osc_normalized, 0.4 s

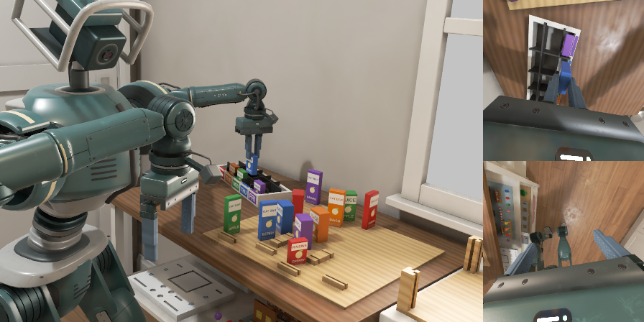R 364 -202 244, 0 0 -100, 0 -100 0, 110. L 171 655 144, 0 0 -100, -65 -76 0, 18. Base. Camera 798 -959 647, -36 88 -29, 92 39 4

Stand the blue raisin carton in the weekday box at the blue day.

[0.000, 0.000, 0.000, 0.000, 0.000, 0.000, -1.00, -0.021, 0.036, -0.082, -0.003, -0.002, -0.009, 0.70, 0.000, 0.000, 0.000]
